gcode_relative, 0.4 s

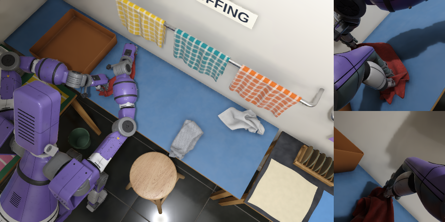R 796 83 834, 43 19 -88, 81 36 47, 0, tips 15 40 126, 22 52 126, 1 50 126, -13 47 122. L 544 76 798, 1 0 -100, -92 40 -1, 0, tips 15 -39 125, 21 -53 126, 2 -49 125, -12 -47 121. Base. Camera 209 -551 2126, 30 19 -93, 57 -82 1

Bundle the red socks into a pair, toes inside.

T1 G91 G1 X-0.2 Y-0.9 Z-2.6 A0.0 B0.0 C0.0 S0.2
T1 M100 (thumb) -1.1 -4.4 4.2
T1 M100 (index) 0.3 3.6 2.0
T1 M100 (middle) -0.5 2.6 1.2
T1 M100 (ring) 0.0 2.5 0.0
